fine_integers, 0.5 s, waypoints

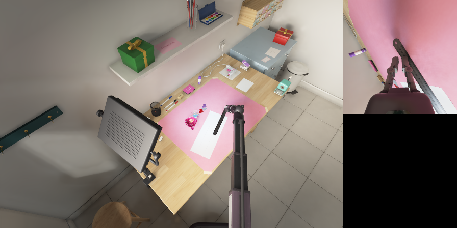R 1067 -110 17, 65 23 -72, -68 -23 -69, 8. Camera 148 258 1255, 57 6 -82, 3 -100 -5
106709,-10975,1674,-19955,14339,-5703,758

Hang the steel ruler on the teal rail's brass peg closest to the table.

111502,-13323,1659,-19944,14343,-5715,906
